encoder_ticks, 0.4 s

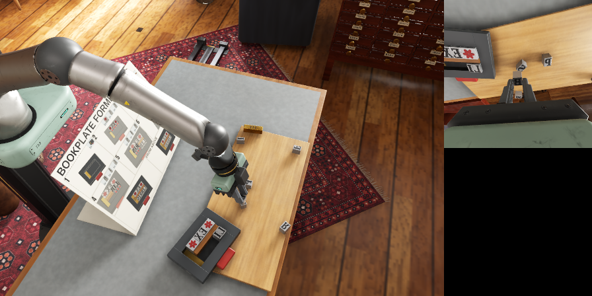R joints 1 60 4 63 -10 37 15, 784 7 90, 34 -4 -94, 13 99 1, 19. Torso joints 594. Base. Camera 903 -435 927, -21 56 -80, 95 32 -3
2058,2727,2096,2770,1934,2475,2220,19,594,0,0,2048

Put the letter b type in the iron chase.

2134,2686,2076,2851,1948,2435,2214,14,594,0,0,2048
